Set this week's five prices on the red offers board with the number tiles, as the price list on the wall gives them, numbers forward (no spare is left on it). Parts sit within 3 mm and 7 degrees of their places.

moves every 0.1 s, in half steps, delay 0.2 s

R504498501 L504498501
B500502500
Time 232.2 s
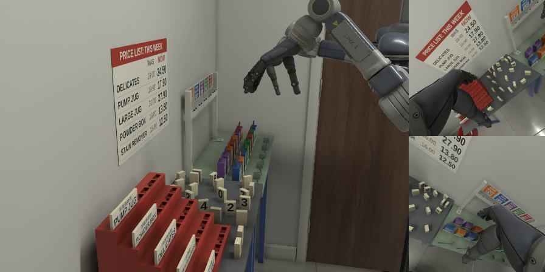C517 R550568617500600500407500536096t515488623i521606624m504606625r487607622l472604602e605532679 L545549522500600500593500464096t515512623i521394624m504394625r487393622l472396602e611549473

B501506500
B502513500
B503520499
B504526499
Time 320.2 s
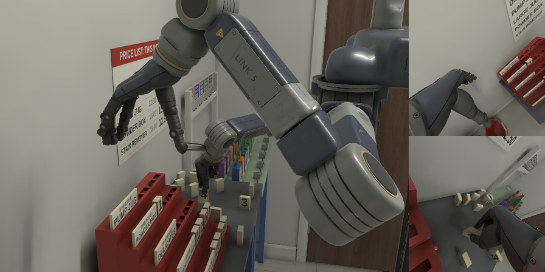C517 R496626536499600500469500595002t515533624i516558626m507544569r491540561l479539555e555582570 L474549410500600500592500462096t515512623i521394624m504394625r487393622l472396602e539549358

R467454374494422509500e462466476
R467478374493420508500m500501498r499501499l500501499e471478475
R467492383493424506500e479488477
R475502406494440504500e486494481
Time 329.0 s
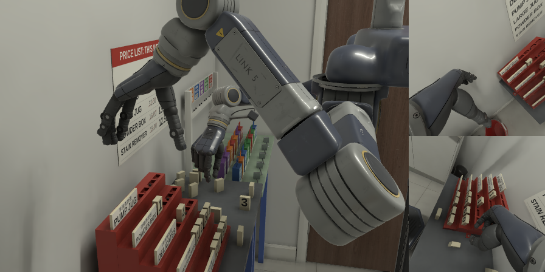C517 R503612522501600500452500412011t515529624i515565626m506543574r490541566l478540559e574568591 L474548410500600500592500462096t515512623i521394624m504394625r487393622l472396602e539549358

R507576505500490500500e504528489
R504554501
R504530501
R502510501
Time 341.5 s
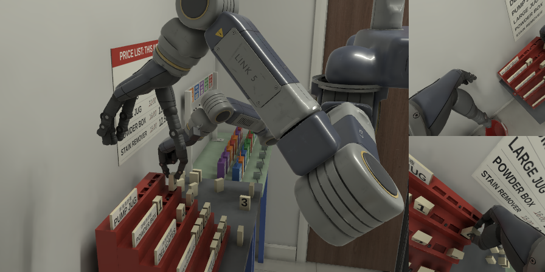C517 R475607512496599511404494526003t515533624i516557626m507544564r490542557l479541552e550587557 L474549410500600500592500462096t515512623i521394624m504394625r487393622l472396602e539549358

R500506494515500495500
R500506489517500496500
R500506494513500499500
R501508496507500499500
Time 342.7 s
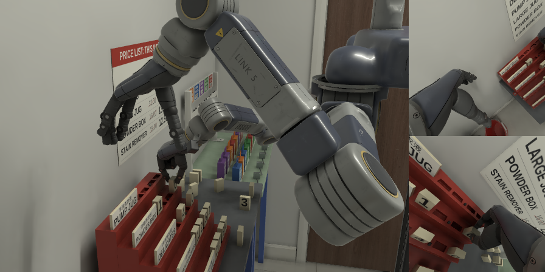C517 R475610512499597522403493525003t515533624i516557626m507544564r490542557l479541552e547585554 L474549410500600500592500461096t515512623i521394624m504394625r487393622l472396602e539549358

R502496501t500497500i499503500
R502494501t500496500i499504500
R504486501502498501500i499505500m500500501r500500501l500500501
R509476506502494501500t500499500m500499505r500499504l500499504
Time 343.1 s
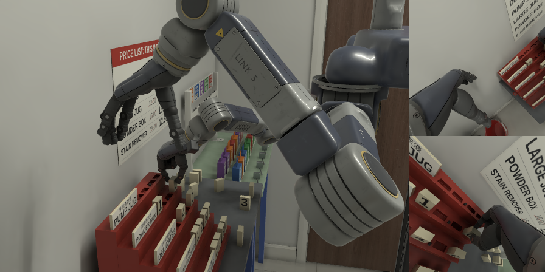C517 R475610512499597522403494525007t515531624i516559626m507544564r490542557l479541552e547585554 L474549410500600500592500462096t515512623i521394624m504394625r487393622l472396602e539549358

R519466518503482499500m500500504l500499503
R528466533506466496500l500500503e524490553
R537478552510448497500m499500502r500500502l500500503e550498574
R542492567512434496500m499500502r500500502l500500502e577510587
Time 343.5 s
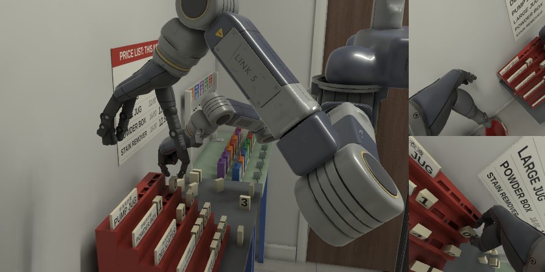C517 R476605513498597524402493518011t515528624i515564626m507544568r490541561l478540555e547584556 L474549410500600500592500462096t515512623i521394624m504394625r487393622l472396602e539549358

R531500577514426497500l500500502e590508586
R511502584515422500500m500500502r500500502e590496577
R488504588514424503500m500500502e573480564
R469504589513428505500m500500502r500500502e551464555
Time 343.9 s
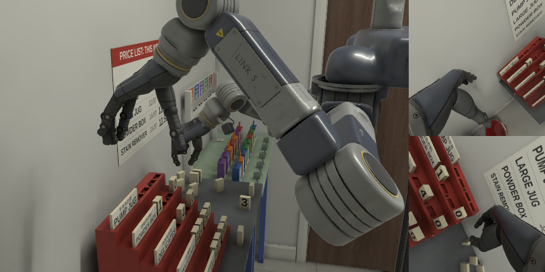C517 R483602527487595529404496471011t515528624i515565626m506544570r490541563l478540558e562584574 L474548410500600500592500461096t515512623i521394624m504394625r487393622l472396602e539549358

R454518587512436507500m500500502l501499501
R449538583510440508500m500500502r500499502
R459558565506452507500m500500502
R472576543504468506500m500500502
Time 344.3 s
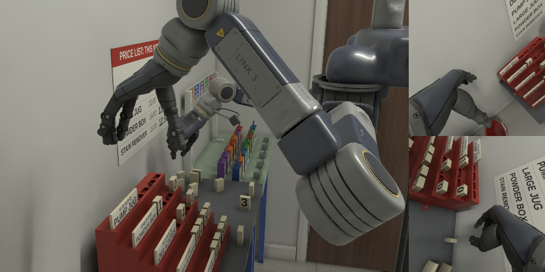C517 R474606548466590526438499422011t515528624i515565626m506543572r490541565l478540559e574579586 L474549410500600500592500462096t515512623i521394624m504394625r487393622l472396602e539549358

R485586522503480503500
R497584507
R503566499e504524484
R503544499e501512492
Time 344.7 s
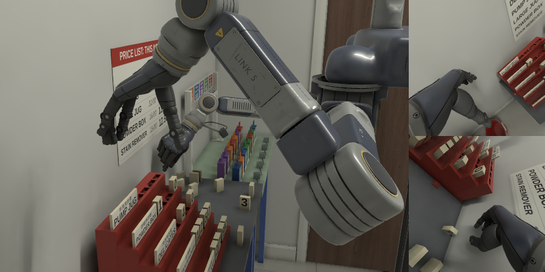C517 R468620557459589520455500411011t515528624i515565626m506543574r490540566l479539559e574583583 L474548410500600500592500462096t515512623i521394624m504394625r487393622l472396602e539549358

R502522501
R504508500
hold
hold
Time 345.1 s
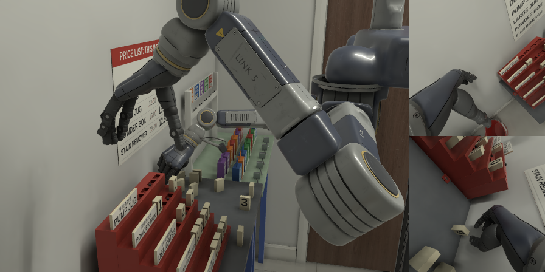C517 R468631556458589520456500410011t515528624i515565626m506543574r490540566l479539559e574587581 L474548410500600500592500462096t515512623i521394624m504394625r487393622l472396602e539549358

R502498501
R500504500
R501512498
R503522499
R503528499
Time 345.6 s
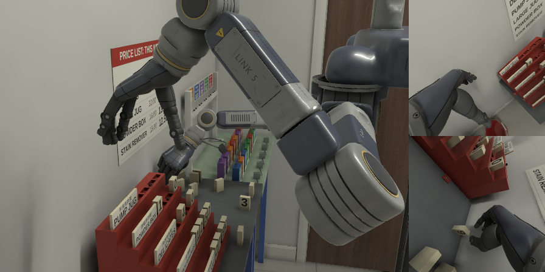C517 R468632556458589520456500410011t515528624i515565626m506543574r490540566l479539559e574587580 L474548410500600500592500462096t515512623i521394624m504394625r487393622l472396602e539549358

R503526499
R502522501t501504500i501494500
R502516501t500505500
R502510501i501493500
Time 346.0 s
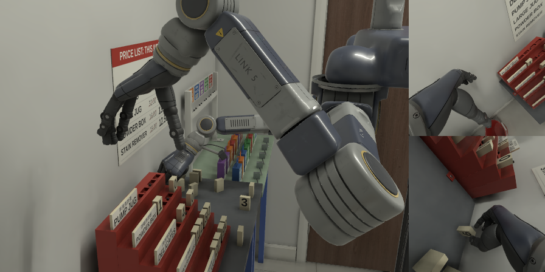C517 R468638556459589520456500410011t515528624i515565626m506543574r490540566l479539559e574590578 L474548410500600500592500462096t515512623i521394624m504394625r487393622l472396602e539549358

Rt500504500i501494500
Rt500499500i500498499
R504498500t501504499i501494498m500500499r500500499l500500499
R504494501t501507498i501493497m500500497r500500497l500500497
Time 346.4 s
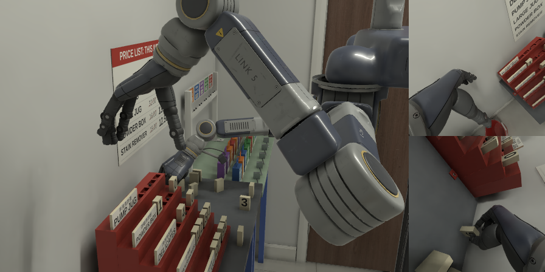C517 R468640556458589520456500410004t515532625i516559626m506543574r490540566l479539559e574590578 L474548410500600500592500462096t515512623i521394624m504394625r487393622l472396602e539549358

R502484501t501508498
R502470501t501508498i501493498m500500497r500500497
R504448500500502500500t501508498m500500497r500500497l501501498
R507424494500506500500m500500497l501501498e499472523
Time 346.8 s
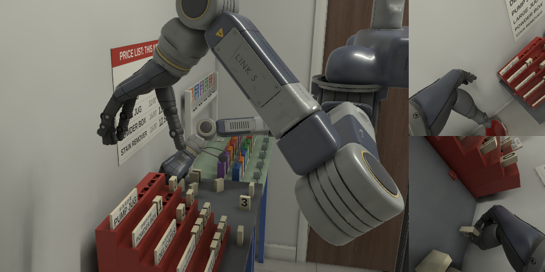C517 R468639556458589520456500410003t515532624i516557625m506544572r491540564l479539557e574590578 L474549410500600500592500462096t515512623i521394624m504394625r487393622l472396602e539549358

R514412476500516500500m500500497r500500497l501501498e503470525
R524410451499530497500m500500497r500500497l500500498e502480516
R532412427497544497500e490516483
R533414412495556496500m500500497r499501498l500501498e469540449
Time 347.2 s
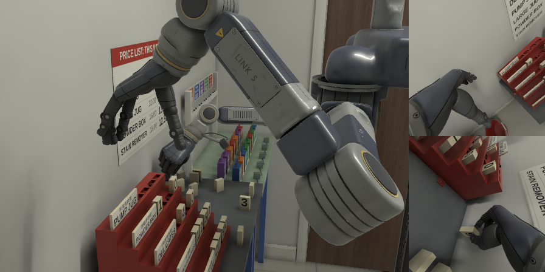C517 R470621552461589524448500415003t515533624i516557626m506544568r491540560l479540554e575584583 L474548410500600500592500462096t515512623i521394624m504394625r487393622l472396602e539549358

R525416406495564496500e434518443
R513416404494570498500e403478446
R491428406494574498500e381454432
R468444409492576499500m500501499r500502499e375442409
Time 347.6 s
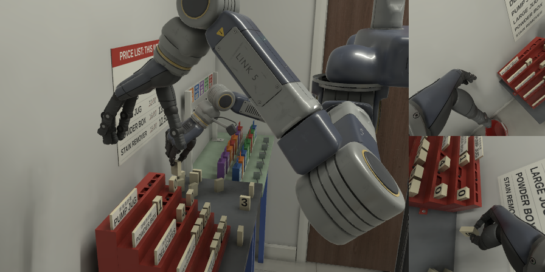C517 R476605536474590534421500439003t515533624i516557626m506544566r490541558l479541552e568589575 L474548410500600500592500462096t515512623i521394624m504394625r487393622l472396602e539549358

R453466414493572501500e390442393
R443484421495568502500
R449498439495554502500
R461504456495538502500
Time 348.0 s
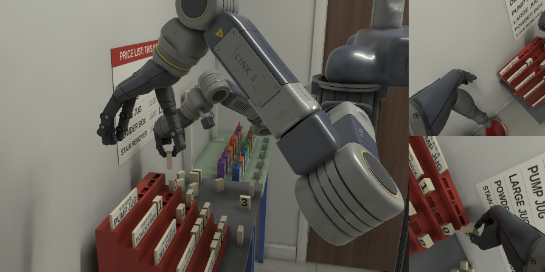C517 R471593516495592538401499490004t515533624i516557626m507545564r490542557l479541552e543578556 L474549410500600500592500461096t515512623i521394624m504394625r487393622l472396602e539549358

R479512478497522501500
R492520493499508502500
R500518500499502502500
hold
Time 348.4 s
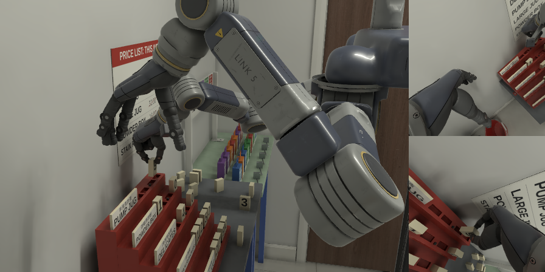C517 R462594506506593535402499522004t515533624i516557626m507545564r490542557l479541552e534571539 L474549410500600500592500462096t515512623i521394624m504394625r487393622l472396602e539548358

hold
hold
hold
hold
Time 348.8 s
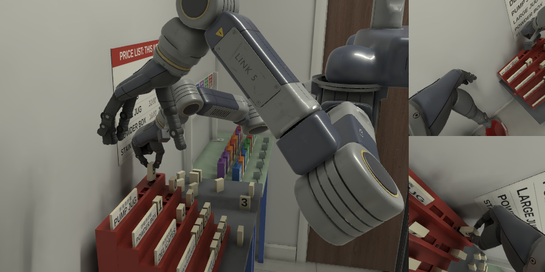C517 R461596505506594535403498523004t515533624i516557626m507545564r490542557l479541552e534572538 L474548410500600500592500461096t515512623i521394624m504394625r487393622l472396602e539548358

hold
R502502501499502497500
R501504498499504497500
R501506498499504497500
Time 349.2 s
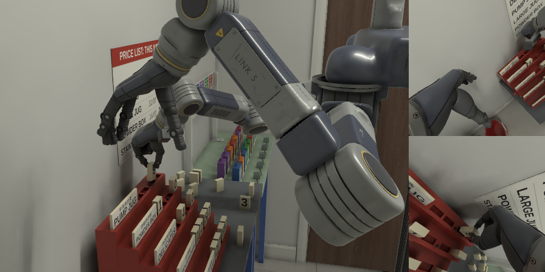C517 R461596505507594534403499523004t515533624i516557626m507545564r490542557l479541552e534572538 L474548410500600500592500462096t515512623i521394624m504394625r487393622l472396602e539548358

R502508501
R503506503
R504504506
R504502501504500500500
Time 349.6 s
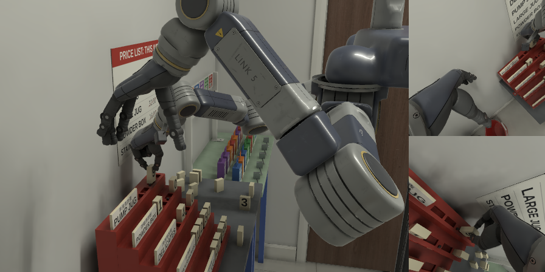C517 R461598505509594534403500525004t515533624i516557626m507545564r490542557l479541552e534572537 L474549410500600500592500462096t515512623i521394624m504394625r487393622l472396602e539548358

R502504494514500497500
R500506489519500497500
R501508492514500497500
R503510497507500499500
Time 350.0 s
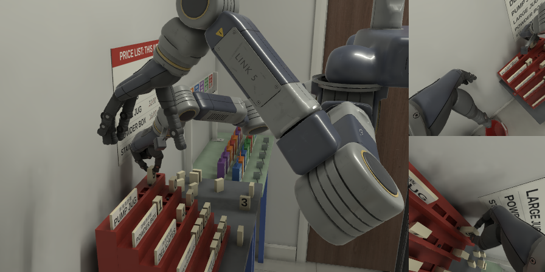C517 R461599505510591540403500525004t515533624i516557626m507545564r490542557l479541552e534571535 L474548410500600500592500461096t515512623i521394624m504394625r487393622l472396602e539548358

hold
R503502503
hold
hold
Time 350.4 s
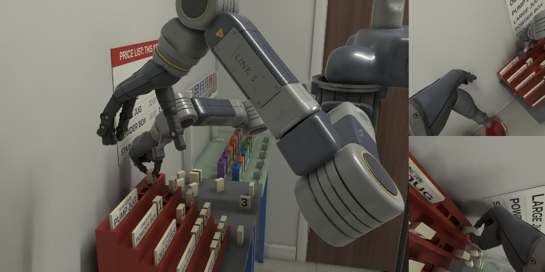C517 R461601504511589545403500525004t515533624i516557626m507545564r490542557l479541552e533570532 L474549410500600500592500462096t515512623i521394624m504394625r487393622l472396602e539548358

Ri501494498
R502502501t500503499i500497499
R502500501t500499500i500501500
R504498501t500498500i500502500
Rt501497500i500503500
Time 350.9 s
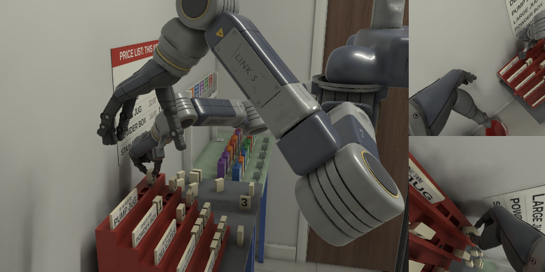C517 R461601504511589545403500525004t514532624i516558626m507545564r490542557l479541552e533570532 L474549410500600500592500462096t515512623i521394624m504394625r487393622l472396602e539548358

R504494501t501496500i500504500
R504484501i499505500m500500501
R506474502500502500500t500499500m500499505r500500502l500499502
R517466511500510500500t500501500i499503500m500500504r500497504l501497503
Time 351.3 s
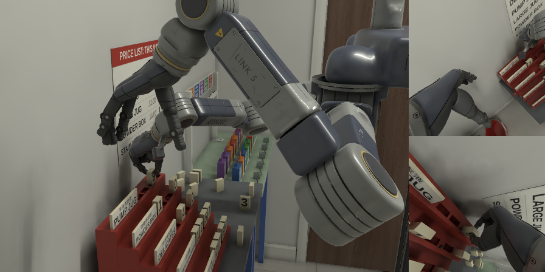C517 R461600504511589544403500525010t515529624i516561626m507545564r490542557l479541552e533570532 L474549410500600500592500462096t515512623i521394624m504394625r487393622l472396602e539548358

R533464520497520501500m500499507r500498506l500498505
R549478533495532502500r500500504e503500520
R563492541494542504500m500499504r500500504l500500503e503498531
R559496535494540504500m500500502e494452553
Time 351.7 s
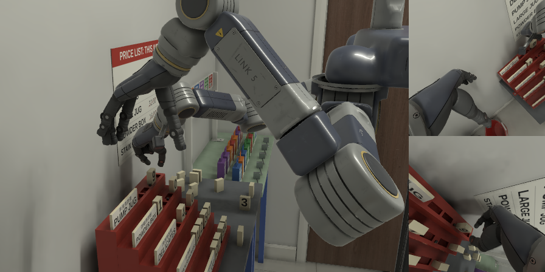C517 R464594506514589543405500532011t515529624i515565626m507544569r490540561l479539555e532569533 L474549410500600500592500462096t515512623i521394624m504394625r487393622l472396602e539548358

R546498529496532500500m500500502r500500502l500500502e485400563
R540500529498528499500r500500502e491410548
R537500526497526501500e498436532
R534498522497524501500e502440527
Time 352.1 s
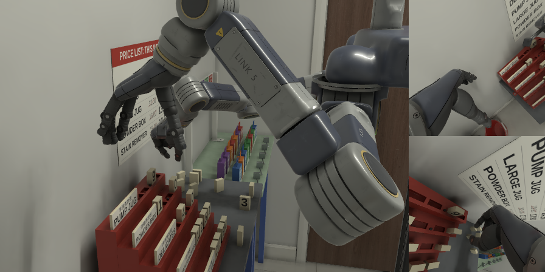C517 R477593514523591533419499559011t515529624i515565626m507543574r490540565l478539559e531555546 L474548410500600500592500461096t515512623i521394624m504394625r487393622l472396602e539548358

R533498524497524501500e504444523
R537498526497526501500e504448521 Le501500498
R562498540494544504500e513430531
R593496559494564509500e529412551
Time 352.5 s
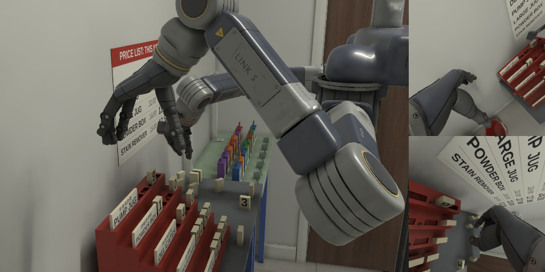C517 R484593518527592528430499571011t515529624i515565626m507543574r490540566l478539559e532545551 L474548410500600500592500462096t515512623i521394624m504394625r487393622l472396602e539548358

R608496569496574509500e538422556
R612500571496578509500e548430558
R610516570496576509500e553430551
R607536567499572508500e553448550
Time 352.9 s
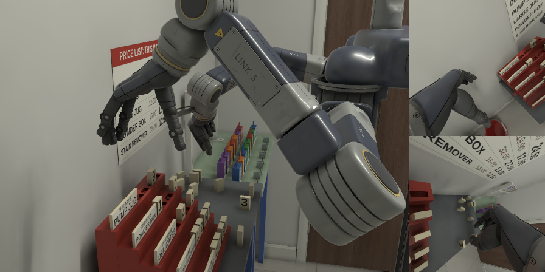C517 R501593529530595512467499594011t515529624i515565626m507543574r490540566l478539559e537529561 L474549410500600500592500461096t515512623i521394624m504394625r487393622l472396602e539548358

R590560554500560506500e540492546
R572578542500546504500e524530542
R545588527501530503500e506550528
R523590513499514502500e491556511
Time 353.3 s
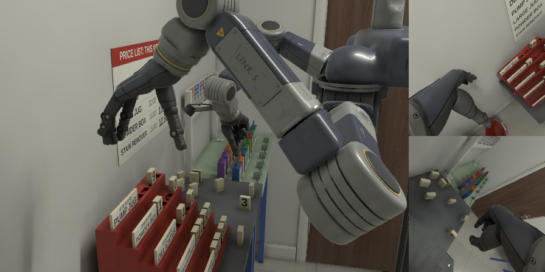C517 R525604544524597494523500597011t515529624i515565626m507543574r490540566l478539559e549522575 L474549410500600500592500462096t515512623i521394624m504394625r487393622l472396602e539548358

R509588504e482556497
R504582501
R502562501500500500500e490554498
R502538501e496538500
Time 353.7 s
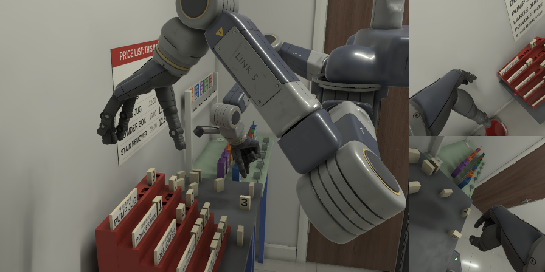C517 R529621546523597492533500594011t515529624i515565626m507543574r490540566l478539559e548531576 L474548410500600500592500461096t515512623i521394624m504394625r487393622l472396602e539548358

R504518501e498516499
Re500506500
hold
hold
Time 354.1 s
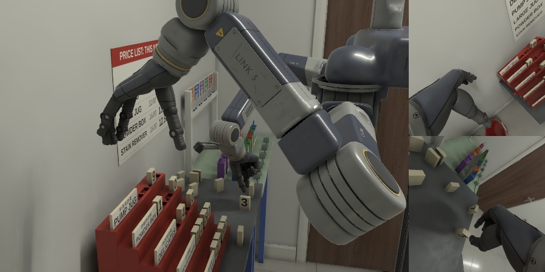C517 R530631546523597492533500594011t515529624i515565626m507543574r490540566l478539559e546539576 L474549410500600500592500462096t515512623i521394624m504394625r487393622l472396602e539548358

hold
R502500501
hold
R502506501
R501514498
